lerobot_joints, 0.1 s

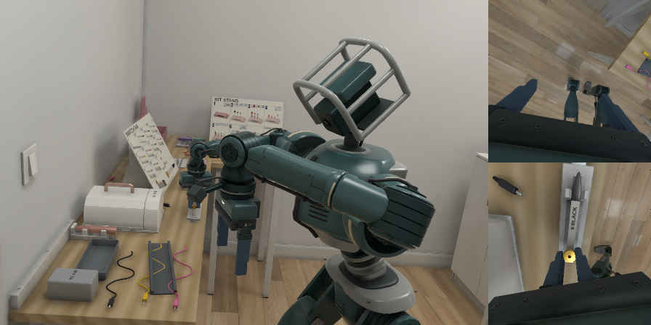R joints 106 107 -113 101 -96 83 -96, 280 -575 53, 0 0 -100, -100 -3 0, 20. L joints 126 53 -105 107 -66 97 -127, 410 239 278, 0 0 -100, 0 -100 0, 110. Torso joints 330. Base. Camera 700 1053 712, -33 -90 -28, -94 32 9
{"right_j1.pos": 106.3, "right_j2.pos": 106.7, "right_j3.pos": -113.3, "right_j4.pos": 101.1, "right_j5.pos": -96.3, "right_j6.pos": 83.3, "right_j7.pos": -96.2, "right_grip.pos": 18, "left_j1.pos": 125.5, "left_j2.pos": 52.9, "left_j3.pos": -104.6, "left_j4.pos": 107.1, "left_j5.pos": -65.8, "left_j6.pos": 97.5, "left_j7.pos": -126.9, "left_grip.pos": 100, "t1.pos": 330.1, "forward.pos": 0.0, "left.pos": 0.0, "turn_left.pos": 0.0}

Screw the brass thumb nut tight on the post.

{"right_j1.pos": 107.1, "right_j2.pos": 106.7, "right_j3.pos": -113.9, "right_j4.pos": 101.0, "right_j5.pos": -96.3, "right_j6.pos": 83.5, "right_j7.pos": -70.1, "right_grip.pos": 9, "left_j1.pos": 125.5, "left_j2.pos": 52.9, "left_j3.pos": -104.6, "left_j4.pos": 107.1, "left_j5.pos": -65.8, "left_j6.pos": 97.4, "left_j7.pos": -126.9, "left_grip.pos": 100, "t1.pos": 330.4, "forward.pos": -0.1, "left.pos": 0.0, "turn_left.pos": 0.0}
